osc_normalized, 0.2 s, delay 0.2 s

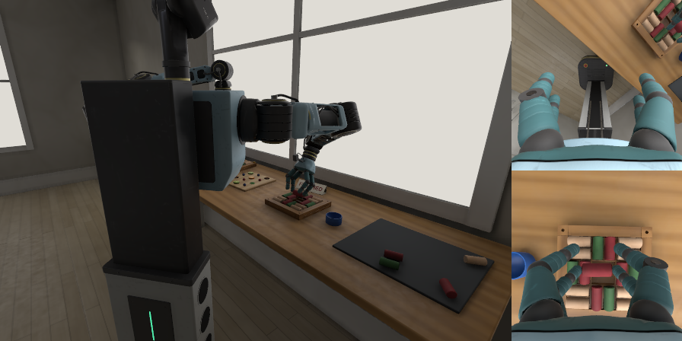R 461 -279 885, -41 29 -86, 60 80 -1, 46, tips 19 -31 131, 19 31 131, -19 31 131, -19 -31 131. L 370 -8 1122, 0 0 -100, 0 -100 0, 112, tips 19 66 131, 19 -66 131, -19 -66 131, -19 66 131. Base. Camera -580 -334 1283, 93 20 -29, 21 -98 0

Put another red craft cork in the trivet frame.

[0.001, -0.001, -0.003, 0.000, 0.000, 0.000, 0.19, 0.000, 0.000, 0.000, 0.000, 0.000, 0.000, 0.000, -0.007, 0.000, 0.000, 0.000, 0.000, 0.000, 0.000, 0.000, 0.000, 0.000, 0.000, -1.00, 0.000, 0.000, 0.000, 0.000, 0.000, 0.000, 0.000, 0.000, 0.000, 0.000, 0.000, 0.000, 0.000, 0.000, 0.000]
